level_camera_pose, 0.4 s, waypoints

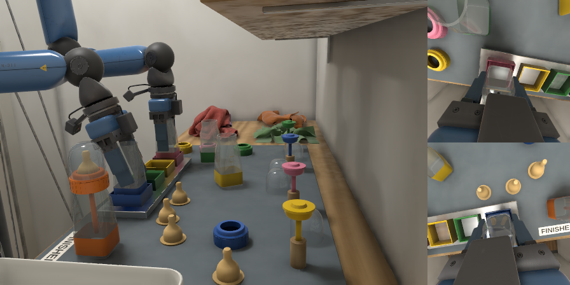R -172 224 679, 34 94 -7, -18 0 -98, 56. L -135 226 928, 1 100 0, -17 0 -98, 56. Base. Camera 306, -1 24 97, 100 5 0
R457556420534594493482500402056 L466556482501600500483500402056 B500500500

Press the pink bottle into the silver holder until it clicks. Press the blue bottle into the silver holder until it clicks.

R457557420534594494482500402047 L466557482500600500483500402046
